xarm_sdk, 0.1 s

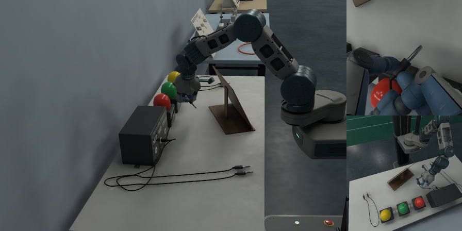R 596 -171 149, 7 -45 -89, 72 64 -27, 4, tips 0 -24 156, -24 0 99, 0 -1 147, -21 0 125. Base. Camera 486 1364 833, 10 -89 -44, -99 -8 -6
arm.set_servo_cartesian([595.9, -171.2, 149.5, -163.3, 21.9, 137.8])
arm.set_gripper_position(20)
arm.move_thumb(0.0, -24.1, 156.2)
arm.move_index(-23.6, 0.0, 98.6)
arm.move_middle(0.0, -1.3, 146.9)
arm.move_ring(-21.2, 0.0, 124.7)
base.move(0.0, 0.0, 0.0)

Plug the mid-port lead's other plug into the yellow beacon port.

arm.set_servo_cartesian([617.4, -215.1, 161.3, -171.7, 25.4, 121.8])
arm.set_gripper_position(0)
arm.move_thumb(0.0, -9.0, 149.1)
arm.move_index(-23.7, 0.0, 98.8)
arm.move_middle(0.0, -13.5, 137.5)
arm.move_ring(-20.3, 0.0, 125.0)
